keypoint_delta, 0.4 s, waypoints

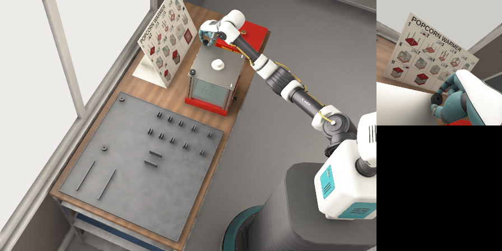R 188 1339 1253, -1 100 1, -77 -2 64, 11, tips 15 30 124, 16 66 125, 7 45 63, -10 43 56, -22 42 51. Base. Camera 1583, 7 86 51, 100 -8 0

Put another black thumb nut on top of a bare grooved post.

R499509500493499506510499492t502514496i502486496m500500500r500500500l500500500 B500500500
